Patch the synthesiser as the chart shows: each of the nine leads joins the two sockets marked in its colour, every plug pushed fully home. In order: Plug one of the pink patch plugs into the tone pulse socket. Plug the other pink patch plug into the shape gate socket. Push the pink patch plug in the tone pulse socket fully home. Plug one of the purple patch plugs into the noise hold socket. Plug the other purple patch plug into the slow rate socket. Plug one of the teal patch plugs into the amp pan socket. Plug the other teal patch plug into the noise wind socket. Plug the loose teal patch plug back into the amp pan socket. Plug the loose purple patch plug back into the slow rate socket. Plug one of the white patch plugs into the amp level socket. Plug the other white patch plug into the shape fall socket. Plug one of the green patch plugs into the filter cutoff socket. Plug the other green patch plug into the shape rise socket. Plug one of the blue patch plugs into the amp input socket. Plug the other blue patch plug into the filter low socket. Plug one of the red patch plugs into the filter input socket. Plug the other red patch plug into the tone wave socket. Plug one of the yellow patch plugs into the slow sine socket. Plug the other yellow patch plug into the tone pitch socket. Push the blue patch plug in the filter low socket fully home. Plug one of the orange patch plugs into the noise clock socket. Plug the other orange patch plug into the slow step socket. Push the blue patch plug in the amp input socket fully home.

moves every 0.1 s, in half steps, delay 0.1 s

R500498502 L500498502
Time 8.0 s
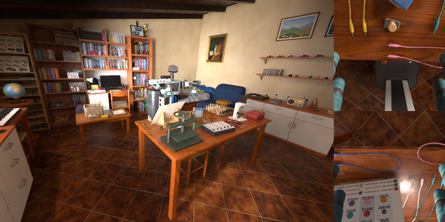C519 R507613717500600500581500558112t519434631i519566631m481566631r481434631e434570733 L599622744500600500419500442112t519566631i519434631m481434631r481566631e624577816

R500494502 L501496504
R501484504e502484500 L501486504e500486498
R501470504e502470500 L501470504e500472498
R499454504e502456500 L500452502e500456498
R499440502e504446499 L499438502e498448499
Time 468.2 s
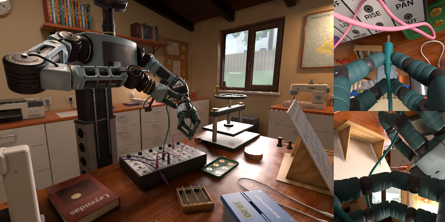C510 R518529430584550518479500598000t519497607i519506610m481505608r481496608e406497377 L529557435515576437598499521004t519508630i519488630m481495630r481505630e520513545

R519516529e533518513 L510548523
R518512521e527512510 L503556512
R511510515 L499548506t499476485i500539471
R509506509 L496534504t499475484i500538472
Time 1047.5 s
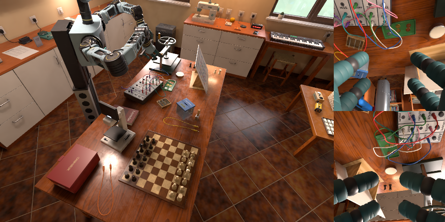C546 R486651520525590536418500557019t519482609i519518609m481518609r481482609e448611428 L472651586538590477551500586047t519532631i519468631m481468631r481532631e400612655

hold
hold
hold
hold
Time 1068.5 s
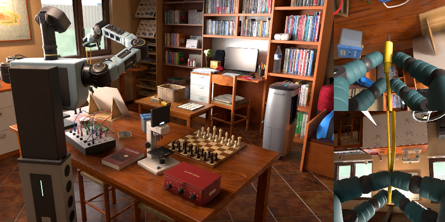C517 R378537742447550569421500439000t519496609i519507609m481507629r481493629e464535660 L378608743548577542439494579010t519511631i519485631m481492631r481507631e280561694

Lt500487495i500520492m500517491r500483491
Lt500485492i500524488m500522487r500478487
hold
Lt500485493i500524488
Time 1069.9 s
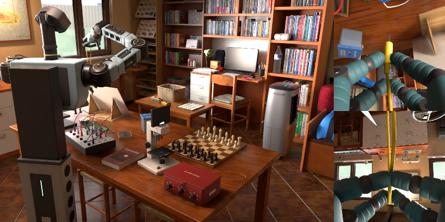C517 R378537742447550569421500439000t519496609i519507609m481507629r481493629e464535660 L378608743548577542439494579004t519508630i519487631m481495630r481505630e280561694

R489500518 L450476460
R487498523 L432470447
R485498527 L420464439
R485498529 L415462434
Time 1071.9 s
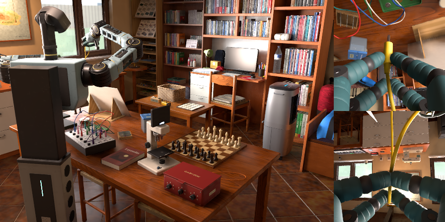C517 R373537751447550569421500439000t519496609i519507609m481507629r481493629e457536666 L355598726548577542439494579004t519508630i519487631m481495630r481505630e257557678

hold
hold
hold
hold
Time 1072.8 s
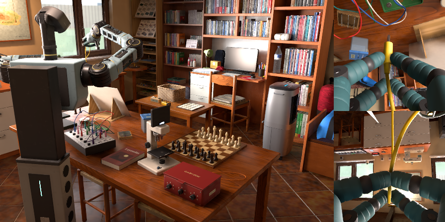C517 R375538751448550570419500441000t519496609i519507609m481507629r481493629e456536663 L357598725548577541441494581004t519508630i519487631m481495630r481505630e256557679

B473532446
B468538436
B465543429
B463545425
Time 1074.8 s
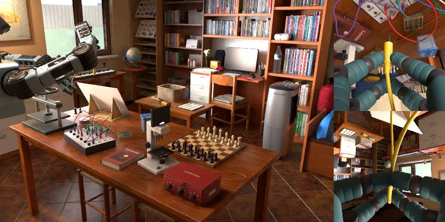C517 R392537697495550587400500494000t519496609i519507609m481507629r481493629e413536580 L362598687563577508495494600004t519508630i519487631m481495630r481505630e254557703

hold
hold
hold
hold
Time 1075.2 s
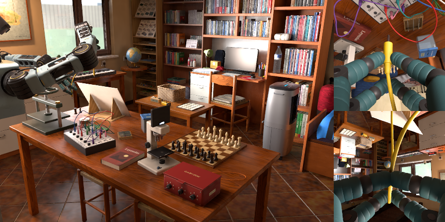C517 R392537698495550586400500494000t519496609i519507609m481507629r481493629e413536580 L363598687563577508495494600004t519508631i519488631m481495630r481505630e254557703

hold
hold
hold
hold
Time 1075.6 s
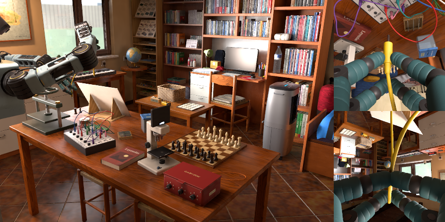C517 R392537698495550587400500494000t519496609i519507609m481507629r481493629e413536580 L363598687563577508495494600004t519508631i519488631m481495630r481505630e254557703

hold
hold
hold
hold
R507524478 L531528487498494500500
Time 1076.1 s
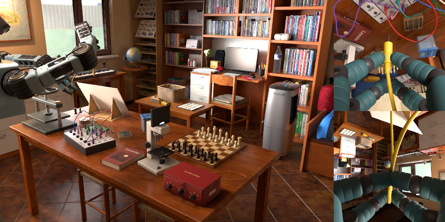C517 R392537698495550587400500494000t519496609i519507609m481507629r481493629e413536580 L363598687563577508495494600004t519508631i519488631m481495630r481505630e254557703

R514548459 L563556477496488500500
R522568441 L591580468494484498500
R527572435 L602586462494484498500
R527574435 L600588462494484498500
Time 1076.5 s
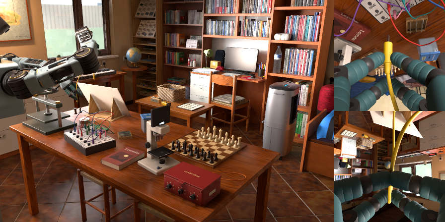C517 R394545691496550587400500495000t519496609i519507609m481507629r481493629e416539574 L373607684563577510488497599004t519508631i519488631m481495630r481505630e264560704

R521574437 L596588462494484498500e615544481
R519574439e517534431 L594588464494482496500
R519574439 L593588466494482496500
R518576447 L583588469494484496500
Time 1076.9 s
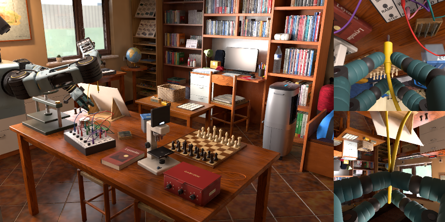C517 R398558681495549587400500495000t519496609i519507609m481507629r481493629e420546562 L390622678562577513479501598004t519508631i519488631m481495630r481505630e284567702

R514582457 L567590473496488498500
R507588472 L541594482498492498500
R501594486 L518596491e529550471
R496596496 L502596498
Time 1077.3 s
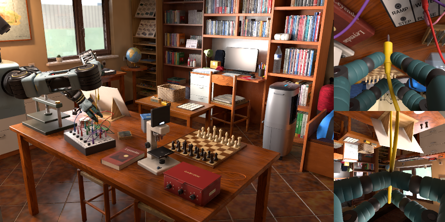C517 R401572674495549587400500495000t519496609i519507609m481507629r481493629e422552553 L401638674562577515473503596004t519508631i519488631m481495630r481505630e297577695

R496594500 L496596500
R496588500 L496588500
R496576498 L494578498
R496558498 L494558498
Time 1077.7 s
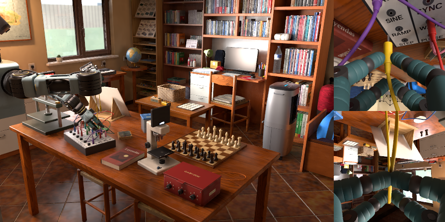C517 R401587674495550587400500494000t519496609i519507609m481507629r481493629e422558552 L401654674562577515472503596004t519508631i519488631m481495630r481505630e299585691

R496538498 L494538498t500485492i500523488r500479488e504516490
R496520500 L494520500
R496508500
hold
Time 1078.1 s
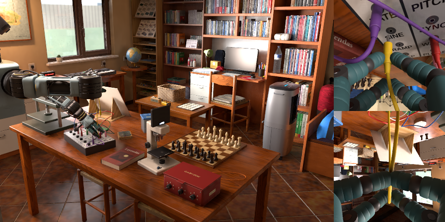C517 R401594674495550587400500494000t519496609i519507609m481507629r481493629e422562552 L401660674562577515472503596004t519508630i519488631m481495630r481505630e299589689

hold
hold
hold
hold
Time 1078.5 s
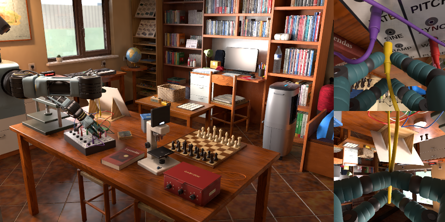C517 R401594674495550587400500494000t519496609i519507609m481507629r481493629e422562552 L401660674562577515472503596004t519508630i519488631m481495630r481505630e299589689

R496498502 L498498502
hold
hold
hold
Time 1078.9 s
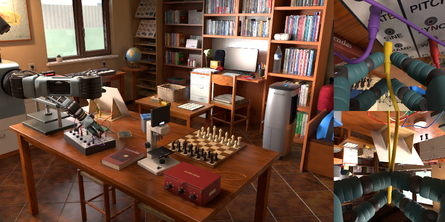C517 R401594674495550587400500494000t519496609i519507609m481507629r481493629e422562552 L401660674562577515472503596004t519508630i519488631m481495630r481505630e299589689

hold
R496500498 L498502500502502500500
R496502498 L498504500504506500500
R496504500 L498506500
R496506500 L498506500
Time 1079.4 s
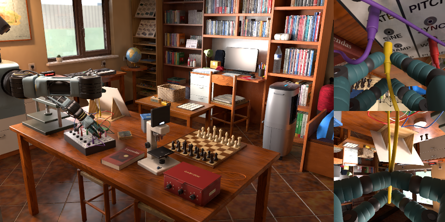C517 R401594674495550587400500494000t519496609i519507609m481507629r481493629e422562552 L401661674562577515473503596004t519508630i519488631m481495630r481505630e300589689

R496508500 L498508500
R496510500 L498510500
R496512500e502496504 L496510500
R498512500e500496502 L496510500
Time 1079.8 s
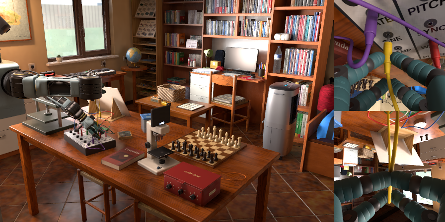C517 R401596674495550587400500494000t519496609i519507609m481507629r481493629e422563552 L401662674562577515475502597004t519508630i519488631m481495630r481505630e300590689

R498508500e500498502 L496508500
hold
hold
L498504500
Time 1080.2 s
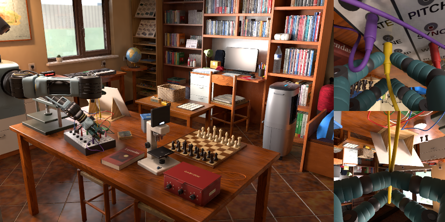C517 R401597674495550587400500494000t519496609i519507609m481507629r481493629e422562553 L401663674562577515475502597004t519508630i519487631m481495630r481505630e300590688

hold
hold
L498504500t500479488i500533479m500530479r500470479
R498502500 L498506500t500475484i500539473m500535472r500465472
R498504500 L498508500i500539472m500536471
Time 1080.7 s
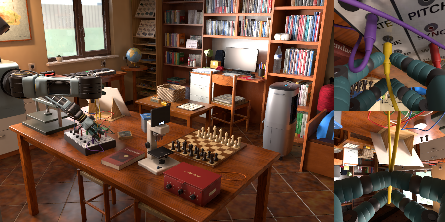C517 R401597674495550587400500494000t519496609i519507609m481507629r481493629e422562553 L401663674562577515475502597003t518507630i519488631m481495630r481505630e300590688

R498506500 L498510500t500475484
R496506500 L500510502t500480487i500532476m500535471
R498506500 L500516502
L502520502r500465471
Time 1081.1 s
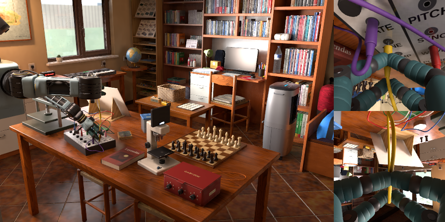C517 R401598674495550587400500494000t519496609i519507609m481507629r481493629e422563553 L400664674562577515475502597000t518503628i519493629m481495630r481505630e300591688

L502522504
L504520504
R502502502
L504514502
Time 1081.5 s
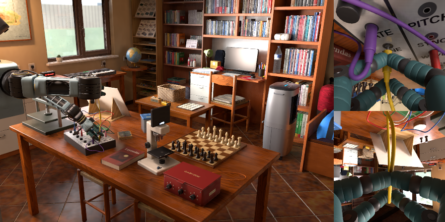C517 R400599674495550587400500494000t519496609i519507609m481507629r481493629e422563553 L400666674562577515475502597000t518503628i519492629m481495630r481504630e300592687

hold
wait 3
R502502500
R504502500
hold
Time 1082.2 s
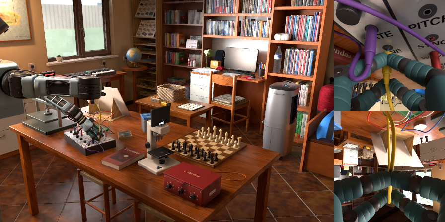C517 R401599674495550587400500494000t519496609i519507609m481507629r481493629e422563553 L400666674562577515475502597000t518503628i519492629m481495630r481504630e300592687

hold
hold
R502500500 L504498504
L504488502t501485491i500528482m500529479r500472479
L504476502t500500499i500509495m500509494r500492494
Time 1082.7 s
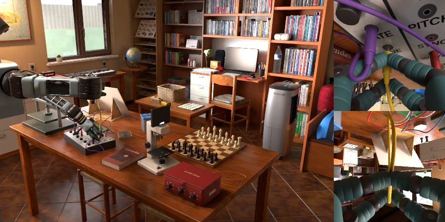C517 R401599674495550587400500494000t519496609i519507609m481507629r481493629e422563553 L400666674562577514475502597000t518503628i519492629m481495630r481505630e300592687

L504466502t500514503i500492502m500489501r500511501e502480510
L502468500502500500500t500517503i500487502m500485501r500515501
L502478498502502502500i500485503
L500490496502504504500t500506501r500508501
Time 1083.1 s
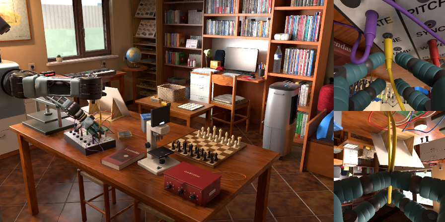C517 R402599674495550587400500494000t519496609i519507609m481507629r481493629e422563553 L401662675562577515475501597016t519517630i519485630m481485631r481515630e300589689

L500492496502504504500i500497500
hold
Li500502500
Li500501500
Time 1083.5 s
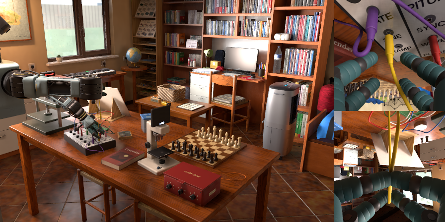C517 R402599674495550587400500494000t519496609i519507609m481507629r481493629e422563553 L401661674560578515476500597025t519520631i519479631m481480631r481519631e301588689

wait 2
L500500502500500498500
L500502504502500494500
hold
L498500502
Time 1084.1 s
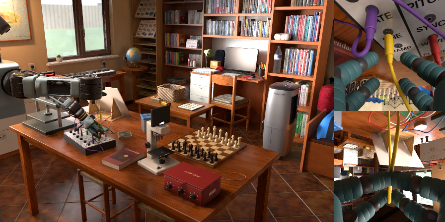C517 R402599674495550587400500494000t519496609i519507609m481507629r481493629e422563553 L401661674561577515477500597024t519520631i519480631m481480631r481519631e301588689

hold
hold
L498498502t500495500i500505500m500505500r500495500
hold
L498498502500498498500t500495500i500505500
